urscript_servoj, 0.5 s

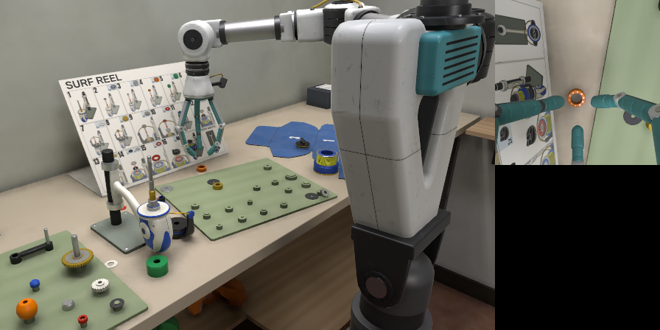R joints 96 36 -97 73 -87 84 72, 638 -164 61, -1 0 -100, -82 57 1, 37, tips 0 -25 200, 22 13 200, -21 13 200. Torso joints 300. Camera -204 550 486, 63 -67 -39, -73 -69 1
servoj([1.6673, 0.6258, -1.6948, 1.2756, -1.5221, 1.4714, 1.2481])
rq_move(201)
set_thumb([0.000, -0.025, 0.200])
set_index([0.022, 0.013, 0.200])
set_middle([-0.021, 0.013, 0.200])
set_torso([0.300])

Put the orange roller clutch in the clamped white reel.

servoj([1.6612, 0.6278, -1.6949, 1.2777, -1.5290, 1.4590, 1.2716])
set_middle([-0.022, 0.013, 0.200])
